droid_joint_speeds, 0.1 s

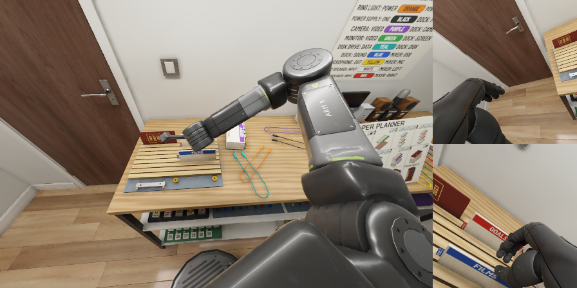R joints 112 37 -126 119 -134 79 -60, 491 -193 134, 17 -7 -98, 88 -44 18, 9, tips 15 35 125, 23 59 125, 7 59 126, -10 40 66, -21 39 60. L joints 32 120 19 117 121 -86 33, 272 343 476, 0 0 -100, -100 0 0, 96, tips 15 12 123, 21 -106 124, 4 -106 125, -13 -107 122, -28 -104 102. Torso joints 307. Base. Head -30 44. Camera 77 -39 580, 60 -36 -71, -50 -87 2

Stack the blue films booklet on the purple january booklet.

[-0.04, -0.05, -0.02, 0.00, -0.07, 0.02, 0.05, 0.90, 0.000, 0.000, 0.000, 0.000, 0.000, 0.000, 0.000, 0.000, 0.000, 0.000, 0.000, 0.000, 0.000, 0.000, 0.000, 0.00, 0.00, 0.00, 0.00, 0.00, 0.00, 0.00, 0.00, 0.000, 0.000, 0.000, 0.000, 0.000, 0.000, 0.000, 0.000, 0.000, 0.000, 0.000, 0.000, 0.000, 0.000, 0.000, 0.000, 0.000, 0.000, 0.00, 0.00, 0.00]
